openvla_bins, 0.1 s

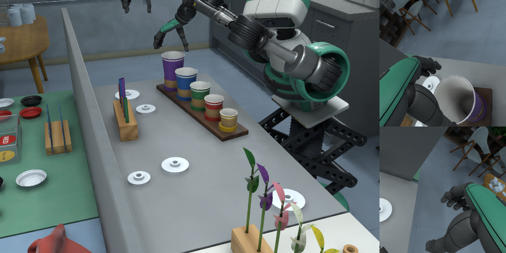R -211 -476 1679, 1 88 48, -100 -1 3, 76, tips 15 1 125, 21 92 126, 4 92 125, -12 92 122, -27 93 108. L -70 -323 1685, 3 85 52, 90 21 -39, 96, tips 15 16 121, 21 -110 122, 4 -110 123, -13 -111 120, -27 -106 101. Base. Camera 1495, 0 -88 -48

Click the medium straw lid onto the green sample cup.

128 128 128 128 128 128 201 128 128 128 128 128 128 128 128 128 128 128 128 128 128 128 128 128 128 128 128 128 255 128 128 128 128 128 128 128 128 128 128 128 128 128 128 129 128 128 128
